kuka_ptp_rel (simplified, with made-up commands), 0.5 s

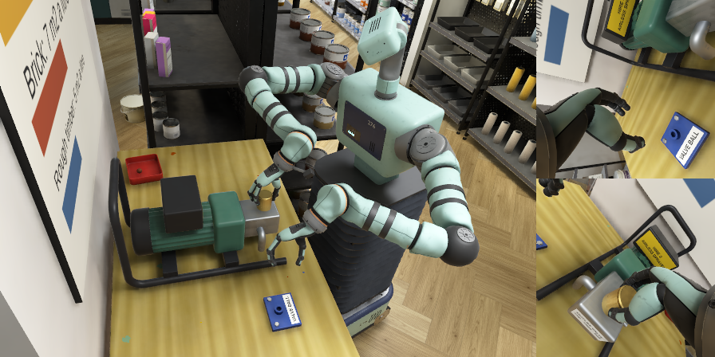R joints 106 30 -84 103 101 -110 144, 480 30 176, -4 0 -100, 98 -22 -4, 36, tips 15 18 105, 20 66 105, 6 68 104. L joints 61 69 -47 117 70 -84 53, 554 249 173, 24 29 -93, -88 46 -8, 49, tips 12 -8 104, 20 -70 105, 5 -70 105. Torso joints 224. Base. Camera 982 738 963, -45 -63 -63, -85 53 7

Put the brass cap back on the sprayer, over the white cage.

R: PTP_REL {A1 3.20, A2 -2.24, A3 -3.27, A4 -2.99, A5 5.77, A6 -2.42, A7 9.31}
R: GRIP(39.4)
R: SET_thumb({thumb_x 2.1, thumb_y -22.0, thumb_z 5.4})
R: SET_index({index_x 3.2, index_y 13.8, index_z 1.4})
R: SET_middle({middle_x 0.3, middle_y 10.4, middle_z 1.2})
L: PTP_REL {A1 -0.09, A2 0.12, A3 0.06, A4 0.05, A5 -0.01, A6 0.13, A7 -0.05}
